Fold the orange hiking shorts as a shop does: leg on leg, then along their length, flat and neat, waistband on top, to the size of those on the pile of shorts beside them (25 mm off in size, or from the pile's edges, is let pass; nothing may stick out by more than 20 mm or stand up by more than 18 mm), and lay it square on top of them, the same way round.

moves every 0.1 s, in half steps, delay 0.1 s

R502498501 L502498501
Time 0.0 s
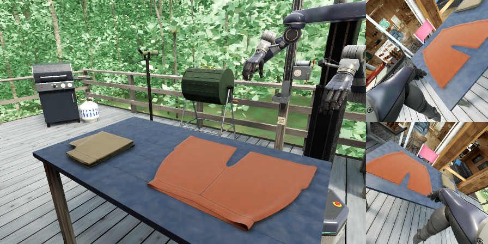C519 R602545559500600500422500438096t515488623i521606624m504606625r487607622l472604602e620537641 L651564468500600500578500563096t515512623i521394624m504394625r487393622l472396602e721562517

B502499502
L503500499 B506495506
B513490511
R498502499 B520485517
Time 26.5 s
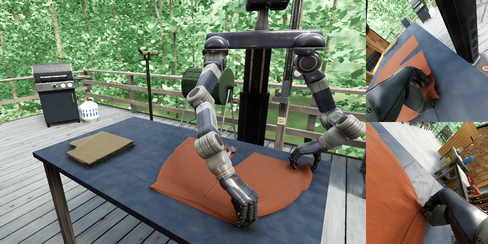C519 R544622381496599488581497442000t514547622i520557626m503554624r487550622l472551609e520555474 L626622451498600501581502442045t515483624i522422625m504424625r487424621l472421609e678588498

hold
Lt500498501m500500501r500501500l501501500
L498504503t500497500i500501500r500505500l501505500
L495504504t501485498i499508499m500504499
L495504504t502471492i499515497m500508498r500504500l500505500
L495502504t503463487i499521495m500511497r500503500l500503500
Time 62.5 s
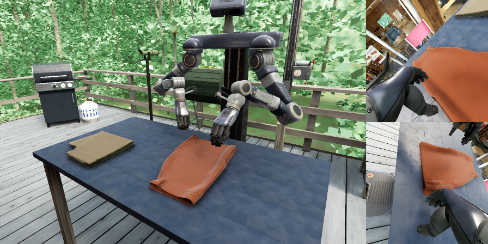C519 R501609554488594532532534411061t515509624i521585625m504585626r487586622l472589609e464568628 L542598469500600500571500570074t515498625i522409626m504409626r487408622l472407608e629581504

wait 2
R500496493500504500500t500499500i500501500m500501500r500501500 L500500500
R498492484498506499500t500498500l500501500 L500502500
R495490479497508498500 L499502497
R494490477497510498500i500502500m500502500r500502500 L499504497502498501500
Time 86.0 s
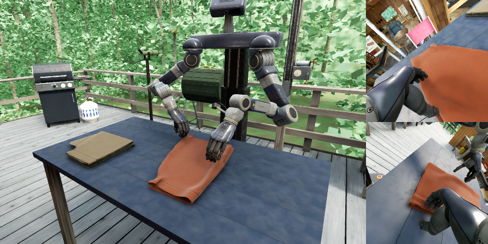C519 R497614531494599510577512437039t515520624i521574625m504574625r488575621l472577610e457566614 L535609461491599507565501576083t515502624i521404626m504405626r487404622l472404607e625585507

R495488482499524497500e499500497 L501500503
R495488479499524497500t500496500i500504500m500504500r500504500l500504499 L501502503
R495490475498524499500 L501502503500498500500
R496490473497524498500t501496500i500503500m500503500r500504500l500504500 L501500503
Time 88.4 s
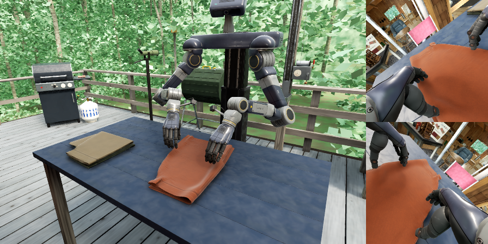C519 R493611494509600499479500402078t515500624i522593625m504593625r487594621l472595607e468578593 L534613463490599505562502578083t515502624i521404626m504405626r487404622l472404607e624587511

R501506488497520498500 L501502503
R500508493498518499500m500501500r500501500 L501504503
R501508496499512502500e504502493 L501508503
R499508497499506502500 L501508503
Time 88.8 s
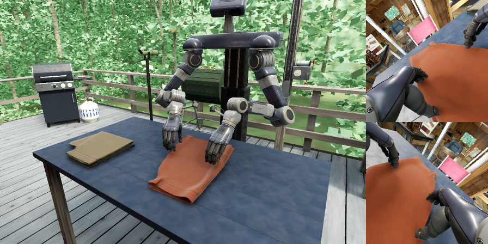C519 R493613491509599495465499406083t515498624i521595625m504596625r487596621l473595607e471580591 L534613463491599505562502578083t515502624i521404626m504405626r487404622l472404607e624587511

R499510497500504500500 L501508503
R501512498 L501510503
R501510498500502500500 L501512503
R501512498 L502510501
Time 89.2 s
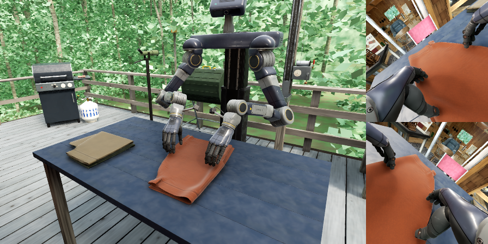C519 R493615490509599495461499408083t515498624i521595625m504596625r487596621l473595607e472581590 L534616463491599505563502578083t515502624i521404626m504405626r487404622l472404607e624588513

R501512498500502500500 L502510501
R500512500500504500500 L501510503
R500512500 L501510503
R502512501498502499500 L501508503
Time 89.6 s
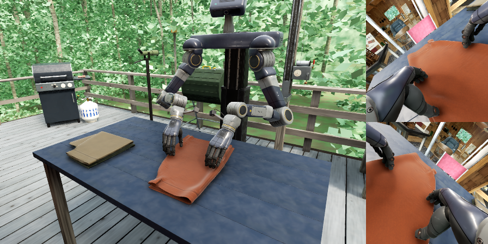C519 R493618489509599495459499409083t515498624i521595625m504596625r487596621l473595607e473582590 L534618463491599505562502578083t515502624i521404626m504405626r487404622l472404607e624589515

R501508503 L501504503
R499502502
hold
hold
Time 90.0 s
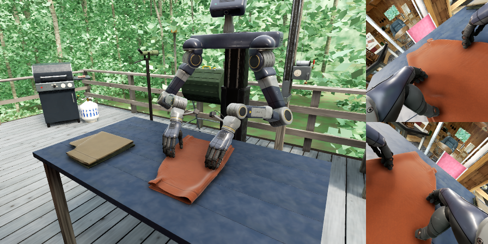C519 R493620489509599494459499409083t515498624i521595625m504596625r487596621l473595607e474582591 L534620463491599505562502578083t515502624i521404626m504405626r487404622l472404607e624589515

L502500501
R502502501 L502504501
R502508501 L501506503
R502512501 L501506503
R502510501 L501506503
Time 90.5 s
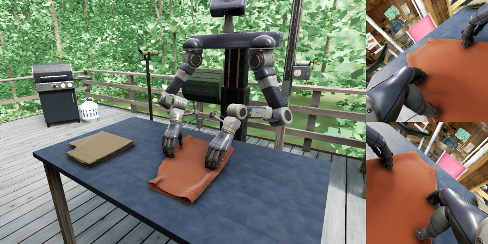C519 R493621489509599494459498409083t515498624i521595625m504596625r487596621l473595607e474583591 L534621463491599505563502578083t515502624i521404626m504405626r487404622l472404607e624589516

L499508502
L499508502
R502506501 L499508502
Lt500499500m501499500
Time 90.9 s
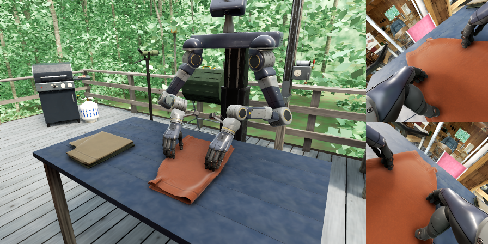C519 R493622489509599494459498409083t515498624i521595625m504596625r487596621l473595607e475583591 L534622463490599505562502578084t515503624i521404626m504405625r487404622l472404607e624589516

Rt501500501 L501506503
hold
Lt500498500
R501506503502500501500 L499504502
Rt501500500m499500501
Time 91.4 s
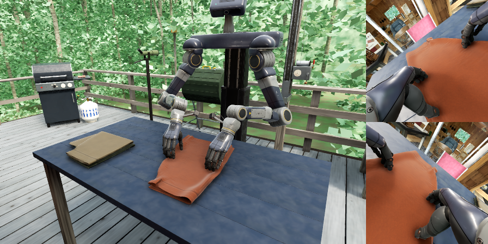C519 R493622489509599494459498409083t515498625i521595625m504596625r487596621l473595607e475583591 L534622463491599505562502578084t515503624i521404626m504404625r487404622l472404607e623589516

R503504502t500499500i500499500m499499501r500498500l499500500 Lm500499500
Rt500503500i500497500m500498500r500494500l500497501 L501506503r501500500
Rt500508501i500495501m500497500
Rt500510501i500495501m500496500 Lt499497501
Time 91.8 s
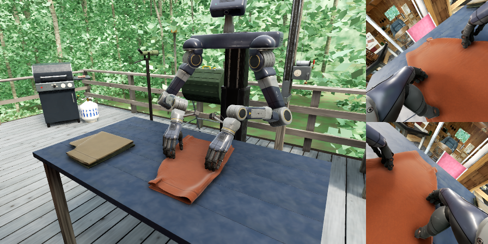C519 R493622489508599494459498409082t515498625i521594625m504595625r487594621l473593608e475583590 L534622463491599505562502578084t515503624i521404626m504404625r488404622l472404607e624590516

Rt500507500r500497500l499501500
Rt500503500i500499500m500497500
Rt500500499i500501500m500498500r500498500l499501500 Lr499500500
Rt500499500i500501499m500498500r500497500
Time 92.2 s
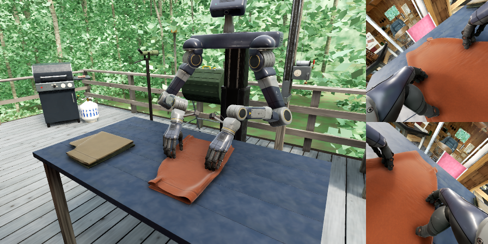C519 R493622489508599494459498409074t515503625i521590626m504594625r487590621l473590609e475583590 L534622463491599505562502578083t515502624i521404626m504404625r488404622l472404607e623589516

Rl500499500
Rm500497500l500498500
Rt500499500l500499500 Lt500498500m500500501r500503500l500501501
R501506503i500501500m500499500r500502500l500502499 Lt500488501i499505500m500504500r500505500l500503501
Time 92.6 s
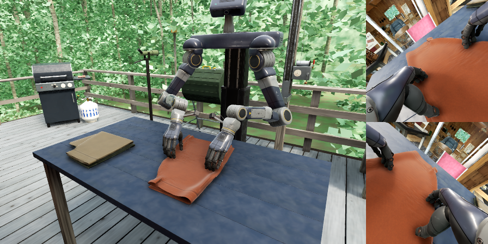C519 R493622489508599494459498409075t515502625i521591625m504593625r487587621l472588609e475583590 L534622463491599505562502578083t515502625i521404626m504404625r488404622l472404607e623589516

Rt500498499i500502500m500500501r500505500l500506498 Lt501478501i499510501m500507500r500505500
Ri500503500m500501500r500507500l500506498 L499504502t501472500i499513501m500509500r500504500l500502501
Rt500499500i500499500m500499500r500502500l500502500 Lt501472498i500512500m500509500r500504500l500503501
Rt500505501i500495500m500497500r500494500l500495502 Lt501481497i500509499m500508499r500506500l500505502
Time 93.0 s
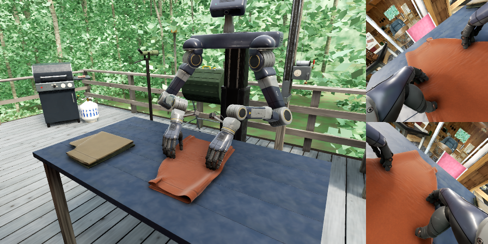C519 R493622489508599494459498409078t515501624i521593625m505594625r487593621l472594607e475583591 L534621463491599505563502578058t516486626i520415627m504411625r488408622l472407608e623589516

R502506501t500513501i500491500m500495500 Lt500492498i500504499m500506500r500506500l500503501
Rt500522500i500488500m500493500 Lt499505500i500498500m500502500r500503500l500502500
Rt501526498i500488500m500491500l500498500 Lt499516501i500492500m500497501r500499500l500499499
Rt500520498m499491500r500496500l500496500 Lt499521501i501490500m500495501r500497500l500496499
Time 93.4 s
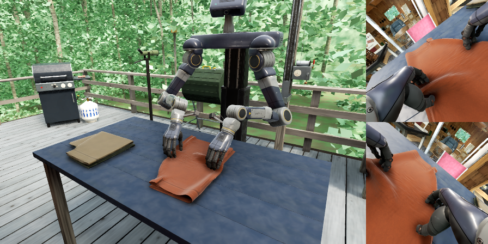C519 R493622489509599494459498409060t516511625i521582625m505590625r487586621l472588609e475583590 L534622463490599505563502578044t516476624i520419626m504415625r488413621l473413610e623589516

Rt500511498i500493499m499490500r500491500l500491500 Lt499520500i501492499r500497500l499494498
R501506503t499503499i500494499m499489500r500487500l500488500 Lt499517499m500495500
Rt499499500m500490500r500489500l500490500 Lt499513499i500499500
R501506503t499497500r500492500l500493500 Lm500496500
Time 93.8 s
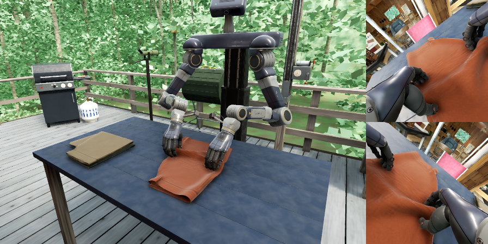C519 R493622489508599494459498409037t516525623i521572625m504581625r487576622l472577609e475583591 L534622463490599505563502578071t515497624i521410625m504411625r488410621l473410609e623589516

R501508503m500495500r500495500l500495500 Lt499505500
Rt499497501i500500501
Rt499497501r500497500 Lt500493501i500502500m500501500r500506500l500503500
Rt499497501 L502506501t500485501i500505500m500503500l500503500
Rm500496500r500497500l500498500 Lt501478500i499509500m500505500l500502500
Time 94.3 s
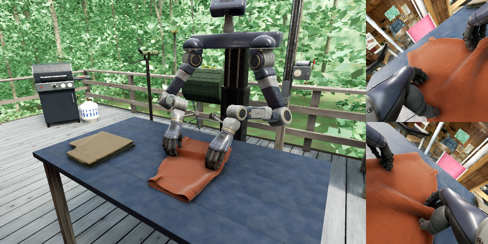C519 R493622489508599493459497409036t516523624i520571625m504577625r487570622l472571609e475583591 L534622463490599505563502578076t515502624i521410626m504410625r488410621l473411609e623589516

R502510504 Lt501479500i499509500m500506500r500503500l499499499
Rr501499500l500499500 Li500507500m500506500r500505500l499500499
Rt499493501i501505501m500502501r500506500l500506501 L502506501500498500500t500491499i500505499m500507500r500508500l499504498
R501508503t499487501i501513501m500509501r500515500l500516501 L502504501t499496499i500504499m500508500r500510500l499505498
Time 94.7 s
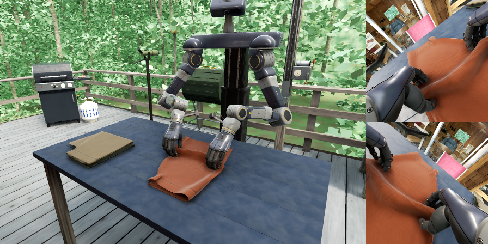C519 R493622489508599493459497409036t516523624i520571625m504575625r487568622l472569609e475583591 L534621463491599505563502578051t516484625i521420626m505415625r488415621l473418611e623589516

Rt499484501i500516500m499512501r500515500l500518500 Lt499499500i500503500r500509500l499506498
Rt499484500i500514499m499513500r500514500l501511499 L500506500t499500500m499505500r500508500l500504499
Rt499486499i500510498m499510500r500508500l501506498 Lt499500500l500503500
R502508504t499488499i500503499m500508500 Li500501500m500503500r500505500l500503500
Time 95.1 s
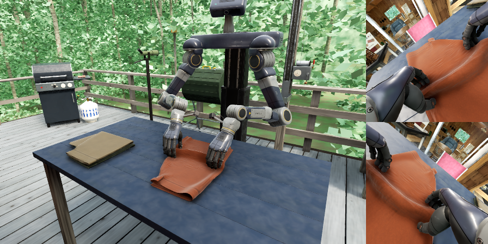C519 R493622489508599494459498409059t516512625i521586626m504584625r487584622l472587610e475583590 L534622463490599505562502578044t516482624i521424625m505422625r488424622l472425609e623590516

Rt499491499i500499500
Rt500501500m500501501r500496500l500497500 Lt499500500m500502500l500501500
R501506503t500512501i500494501m500497501r500495500l500495500 Lt499503500i500497500m500498500r500497500l500496501
Rt501523499i500490500m500494500 Lt499507500i500492500m500493500r500490500l501491501
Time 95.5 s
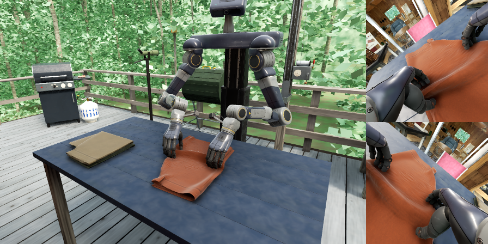C519 R493622489508599494459498409071t515502624i521589625m504589625r487587622l473589609e475583591 L534621463490599505562502578043t516482624i521425625m504424625r488427622l472427609e623590516

Rt501532496i500485499m500492499 Lt499510500i500490500m500491500r500487500l500485500
Rt501525496m500491499r500497500l500498500 L502504501t499510500i500491500m500491500r500488500
Rt500513498i500492499m500491500r500492500l500492500 Lt499509500i500496500m499493500r500491499
Rt500501501m500491501r500490500l500490500 Lt499507500m499495501
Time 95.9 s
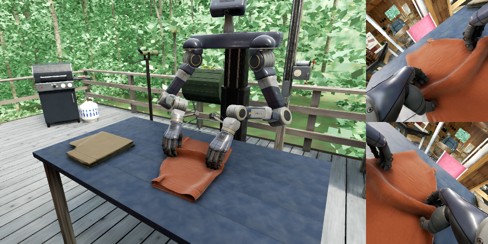C519 R493622489508599494459498409034t516530622i521575625m504583624r487582622l473585609e475583591 L534622463490599505562502579058t515489624i521416625m504416625r488415622l472412610e623590516

Rt499496502r500491500l500491500 Lt500506500m499496501l500499500
Rt499495501i500500501 Lt500503500i500502500m500499501r500503500l500499499
Rt499491501i500504501m499500500r500501500l500502501 L501506503t500497500r500506501l500503500
Rt499484501i500510501m499505500r500509500l500506501 Lt500488500i500505500m500502500r500508501l500506500
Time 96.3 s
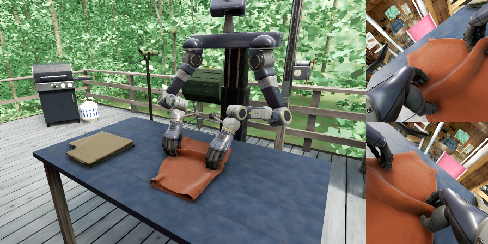C519 R493622489508599494459497409029t516530623i521571624m505577625r487572622l472574609e475583591 L534622463490599505562502578065t515494624i521414625m504413625r488411621l472412609e623590516

Rt499482501i500512500m499507500r500512500l501509500 Lt501480499i500508500m500504500
Rt500483501i500509500m500507501r500511499 Lt501479499i500508500m500505500r500504500
Rt500486501i500505500m500506501r500505500l500506499 Lt501486499i500506500m500505500r500505500l500502499
Rt500489500m500505501l499504500 Lt500494500i500504500m500506500r500507500l500505499
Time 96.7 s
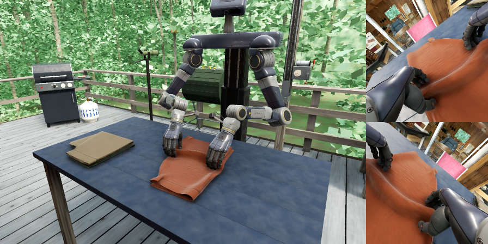C519 R493622489508599494459498409053t515514624i521583625m504582624r487583622l473582609e475583591 L534622463490599505562502578045t516480624i521422625m504416625r488418622l472418610e623590517

Rt499492500 Lt500499500m500506500r500508500l500507500
Rt499502500i500499500m500501501r500494500l500496500 Lt499500500
Rt500513500i500495500m500498501l500494500 Lt499504500i500499500m500501500r500501500l500499500
R501504503t501524498i500490500m500495500 Lt499509501i500494500m500498500r500495500l500494500
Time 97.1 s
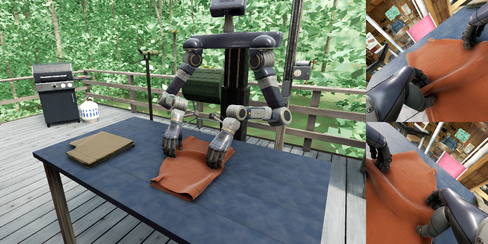C519 R493622489508599494459498409062t516506624i521584625m504584625r487584622l472585609e475583591 L534622463490599505562502578037t516476624i521426625m504421625r488425622l472425609e623590517

Rt501531495i500486499m500492499 Lt499512501i500493500m500497500r500493500l501493500
Rt501522496m500491499r500496500l500497500 Lt499512501i500493500r500493499l501494500
Rt500509498i500493499m500491499r500492500l500493500 Lt500512500i500495500m499497501r500494499l500496500
Rt499498501m500493500r500491500l500491500 Lt500511500i500498500
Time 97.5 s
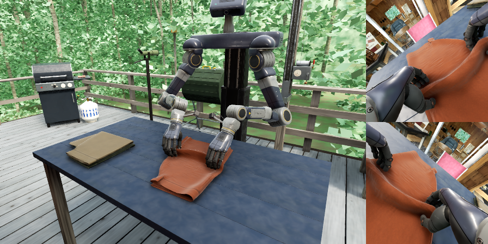C519 R493622489508599494459498409025t517534621i521571625m504578624r487578622l472580609e475583591 L534622463490599505562502578048t515482624i521419625m504419625r488419622l473417609e623590517

Rt499494502i500499500r500492500l500492500 Lt500510500r500499500
R501504503t499494502l500496500 L503504502t499504500i500501500m500500501
Rt499491502i500504501m499500501r500502500l500502500 Lt500493500i500503500m500501500r500507501l500506500
Rt499486502i500509501m499505501r500508500l500509500 L502506501t500483499i500507500m500503500
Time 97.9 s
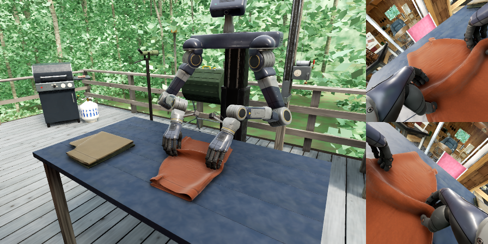C519 R493622489508599494459498409024t516531623i521569624m505573624r487569622l472570609e475583591 L534621463490599505562502578058t515491624i521417625m504418625r488416621l472415609e623590517

Rt499484502i500511501m500507501r500511500l500512500 Lt501474496i500511499m500506499
R501506503t500485501m500507501r500509500l501508500 Lt501476496i500510499m500507499r500503500l500502500
Rt500488500m500506501l501504500 Lt501487498m500507499r500505500l500504500
Rt500490500m500505501 L502506501t500499501m500506500r500507500l500507500
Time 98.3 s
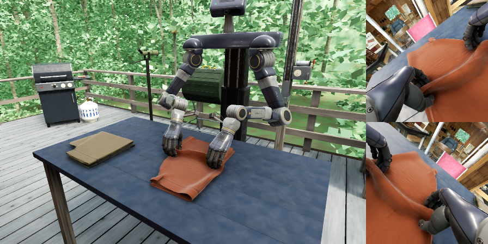C519 R493622489508599494459498409045t515518625i521579626m504578625r487579622l472581609e475583591 L534622463490599505562502578030t516469622i521427625m504422625r488423622l472421609e623590517

Lt499504501m500505500r500508500l500507500
Rt499497500i500499500m500502501r500499500 Lt499504501
Rt499507499i500497499m499500500r500493500l500494500 Lt499507502i500497501m500501501r500501500l500499500
Rt500516498i500493499m500497500 Lt499512502i500494501m499497501r500495500l500493500
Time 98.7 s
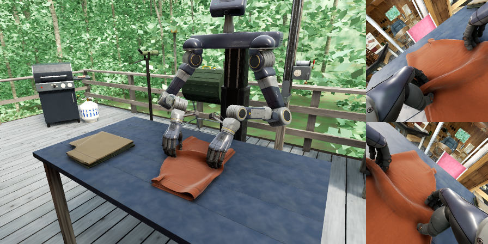C519 R493622489508599494459498409053t516511624i521580626m504579625r487581622l473582609e475583591 L534622463490599504562503578025t516469622i521430624m505427624r488429622l472429609e623590517

Rt501523497i500490499m500495500 Lt499514502i500492501m499495501r500493499l500491500
Rt501520497i500491499m500494499l500498500 Lt499514501m499495500r499493499
R501508503t500510499m500494500r500496500l500496500 Lt500512500i500495500m500495500r499494500
Rt499501500i500498500m500495500r500495500l500494500 Lt500511500i500498500r500498500
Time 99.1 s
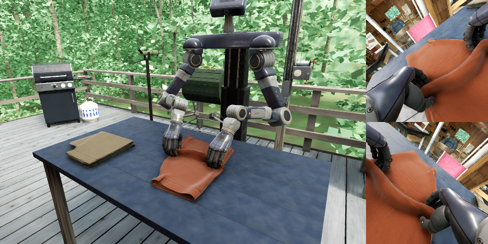C519 R493622489508599494459498409028t516531622i521570624m504576625r487574622l473577609e475583591 L534622463490599505562503578040t515479624i521423625m504424625r488423621l472420609e623590517

Rt499496502i500500501m500495501r500495500l500494500 Lt500510500m500497501
R501508503t499496501 Lt499501501m500498501r500505500l500504500
Rt499493501i500503500m499499500r500501500l500501500 Lt500490500i500504500m500501501r500506500l500505500
Rt499489501i500506500m499502500r500506500l500506500 Lt501480498i500509499m500504500
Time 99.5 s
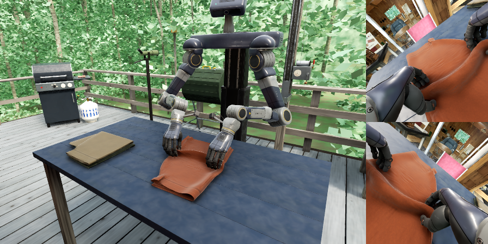C519 R493622489508599493459497409025t516531623i521568625m505573625r487569622l473570609e475583591 L534622463490599505562502578049t516486624i521421625m504422625r488421621l472421609e623590517

R502506504t499488502i500507501m500503501r500508500l500508500 Lt501473494i500513498m500506499
Rt500489501i500505501m500503501 L500504500t501480495m500507499r500503500l500503500
Rt500490501r500505500l500503500 L502504501t500493498r500505500l500505500
Rt499491501m499503501r500501500 Lt499503502i500501501r500506500l501505500
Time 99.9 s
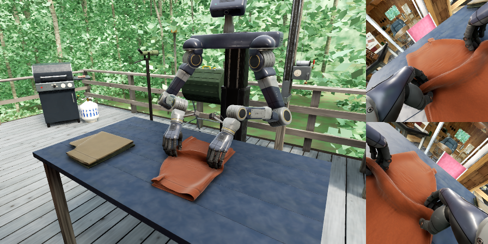C519 R493622489508599494459498409038t515522624i521575626m504575625r487576622l473577610e475583591 L534622463490599505562502578018t516463620i521432624m504426624r488427621l472425609e623590517

Ri500502500 L501504503t499506503i500499501m500503501r500505500l501504500
Lt499507503i500498501r500504500l500503500
Rm500503501 Lr500505500l500503500
Ri500500499 Li500499500m500502500l500503500
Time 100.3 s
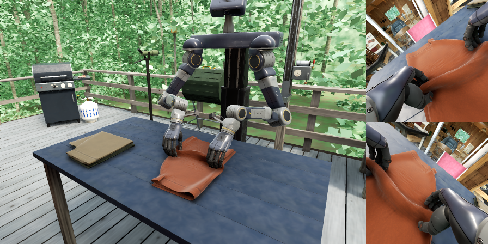C519 R493622489508599494459498409044t515516625i521576626m504575625r487577622l472578610e475583591 L534622463490599504562503578020t516467623i521433625m504429625r488431622l473431609e623590517

Rt499497500 Lr500504500
Ri500499500 Lt500503500
Ri500500501
Rt499498500m500503502 Lt499504501
hold
Rm499504502 Li500499501
hold
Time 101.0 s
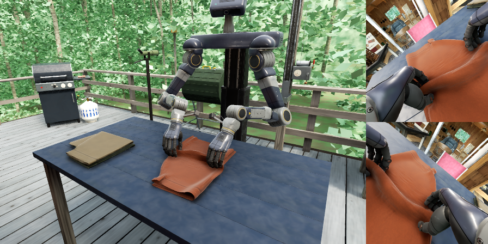C519 R493622489508599494459498409045t515516625i521576626m504576625r487577622l472578610e475583590 L534622463490599504562503578024t515470624i521432625m504430625r488434622l473434609e623590517

Rt498499500
Rm500504501 Ll500501500
Rt499500500i500499500m500501501r500497500l500498500
Rt500509499i500494499m500497499r500493500l500493500 Lr500501500l500499500
Rt501517497i500490498m500495499 L503506502t500504501r500498500l500496500
R498506503t501522496i500488498m500493499r500495500 Lt500505501r500497500l500495500
Rt501520495i499490498m500492499r500496500l500497500 Lr500497499
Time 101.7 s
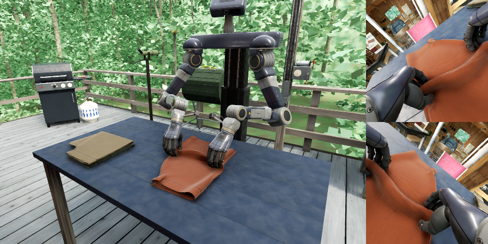C519 R493622489508599494459498409035t516522624i521571625m504574625r487571622l472573610e475583591 L534622463490599504562503578024t515470624i521432625m505430625r488434622l472433609e623590517

R501506503t501512497m500493499r500495500l500496500 Lt499506501m499502501r500497500
Rt500504500i500496500m500494500r500494500l500494500 Lr500497500
Rt499497501i500499500r500495500 L503504502t499506501
R501506503t499495502i500500501r500495500l500496500 Lt499506500r500499500
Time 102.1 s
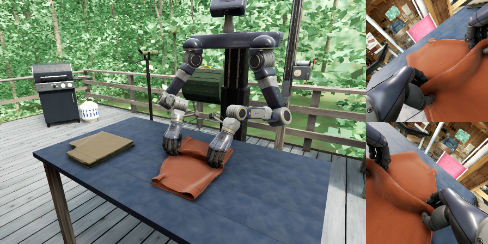C519 R493622489508599494459498409012t516538621i520562624m504568624r487566622l472568610e475583591 L534621463490599505562503578026t515473624i521432626m504431625r488431622l472429609e623590517

R501508503t499495502r500496499l500496500 Lm500502500r500501500
Rt499495502i500501501
Rr500497500 Lm500503500
R501510506t500496501m500498501 Li500501500m500502500r500502500l500501500
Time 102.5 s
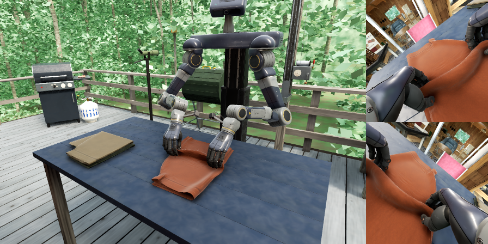C519 R493622489508599493459497409016t516533623i520562625m504566624r487562622l472562610e475583591 L534621463490599505562503578030t515477624i521432626m504431626r488431622l472429609e623590517

Rt500496501i500502501m500499501r500501500l500502500 Lt501494499i500504499m500503499r500507500l500506500
Rt499494501i500504501m500501501r500504500l500506500 Lt501486497i500508498m500504498r500506500
R501508506t499494501i500504500m500502500r500506499l500507500 L502506501t501482496i500509498m500505498
Rt499494501i501504500m500502501r500506500 Lt501487497r500502500l500502500
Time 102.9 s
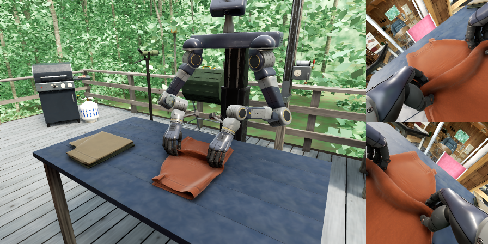C519 R493622489508599493459497409019t516531623i521564625m504566625r487563622l472566610e475583591 L534622463490599505562502578019t516469623i521437624m504433624r488436622l472435610e623590517

Rt499494501i501503500r501505500 L502504501t500494499m500503500r500503500l500502500
Rt499497501r501500500l500498500 Lm500503500r500504500l500503500
Rt500505499i500497499m499500500r500495500l500496500 Lm500503500
R501506503t501514496i499492498m500498499 Lt500499500i500502500m500503500r500504500l500503500
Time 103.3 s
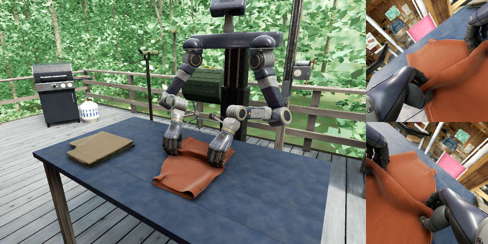C519 R493622489508599494459498409023t515529624i521567625m504567625r488567622l472568610e475583591 L534622463490599505562503578011t516464622i521440624m504436624r488438622l472437610e623590517

Rt502521493i499489497m500496499 L502506501t500501500i500501500
Rt502522492i499489497m500494499 Lt499500500i500502500
Rt503524489i500487495m500493498l501499500 Lt500494499i500504499m500503500
R501506503t503522489i500486495m500493498r500498500l501498500 Lt500490497i500506498m500504499l500501500
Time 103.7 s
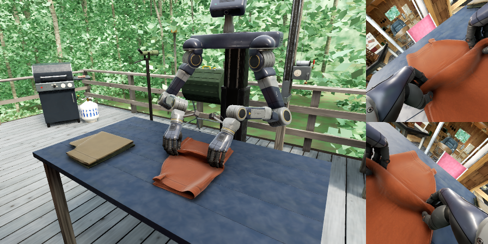C519 R493622489508599494459498409006t516542621i521562624m504564624r487563622l472565610e475583591 L534622463490599504562503578011t516465622i521441624m504438624r488440622l472440609e623590517

Rt503523488i499484495m500493498r500497500l500497500 L502504504t502480492i499511496m500507498r500503499
Rm500493498 Lt503475488i499514494m500509497l500502500
Rt503524488i499483494m500492498r500496500l500498500 Lt503474487i499516494m500508497r500503500
Ri500482494l500498500 L503506502t503474487r500503500
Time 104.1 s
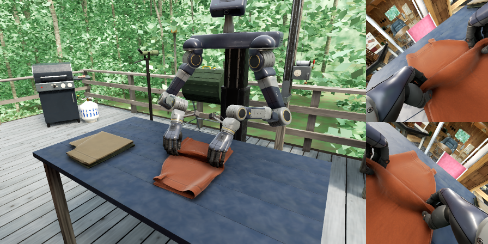C519 R493622489508599494459498409004t516542621i520561624m504562624r487562622l472562610e475583591 L534622463490599505562502578003t516460621i521442624m504441624r488441622l472441610e623590517

Rt503525487m500492498r500496500 Li499517493m500508497r500503500l501501500
Rt503526486l500498500 Lt503474487i499518493r500504499l501502500
Ri498482493m500491497r500496499 L502506501t503473486i499519492m501509497r500504499
Rt503527486i498481493l500498500 Lr501506497l500502500
Lt504472486i500520492m501510497l500502500
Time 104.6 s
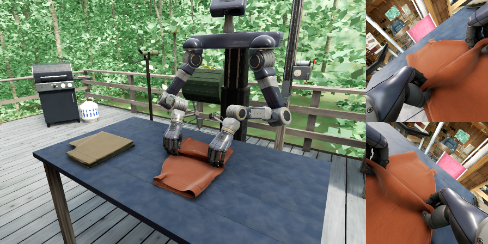C519 R493622489508599494459497409004t517542621i521561625m504561624r487560622l472560610e475583591 L534622463490599504562503578002t516459622i519442625m504442624r487443622l473443610e623590517

R499506504m501491497
Rt503528485i500480492r501497500 Lt504472485r500502499
Rl500499500 Lt504471485i503521492m500510496r500501500l500501500
Rm500490496
Rr500497499 Ll500501500
